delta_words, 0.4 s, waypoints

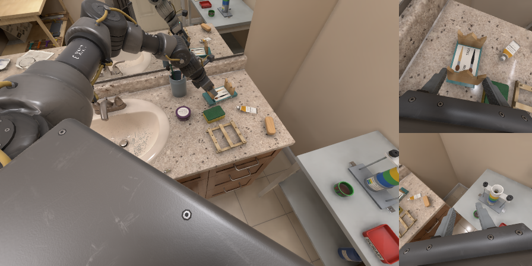R 541 368 146, 27 70 66, 93 0 -38, 45. L 55 593 642, 45 84 30, 48 6 -88, 79. Base. Head 31 57. Camera 1547, 0 84 54, 100 0 0

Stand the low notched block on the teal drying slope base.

R right 0 tipaway 0 L right 5 down 3 away 12 tipaway 3 cw 3 close 10 B500500500
